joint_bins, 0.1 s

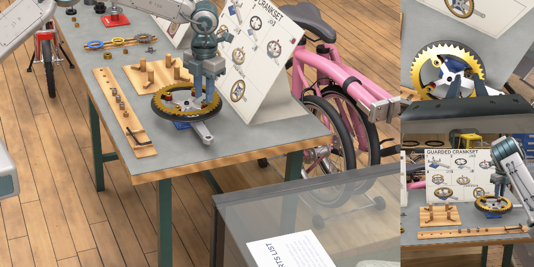R joints -12 54 -42 68 35 70 131, 692 -104 96, 1 0 -100, 34 -94 1, 28. Torso joints 519. Base. Camera -69 -1473 985, 40 74 -54, 88 -47 1

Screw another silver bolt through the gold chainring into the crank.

123 119 132 142 122 121 105 64 128 128 128 128
